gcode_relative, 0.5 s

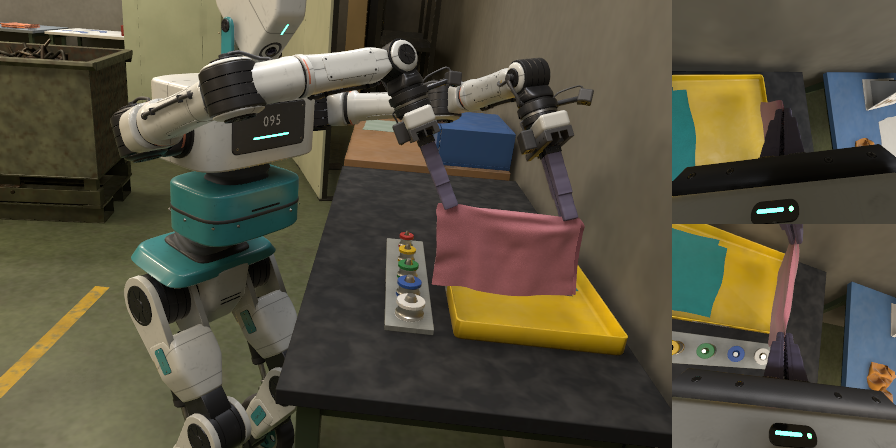R 551 46 248, 50 8 -86, 55 -80 25, 3. L 717 167 244, 53 -21 -82, 50 -71 50, 3. Base. Camera 1013 -828 567, -59 72 -36, 76 65 7

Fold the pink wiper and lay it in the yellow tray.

T1 G91 G1 X59.5 Y11.3 Z-8.0 A1.5 B-2.5 C1.1 S5.9
T2 G91 G1 X57.9 Y12.3 Z-8.4 A-6.9 B-7.4 C2.8 S0.0
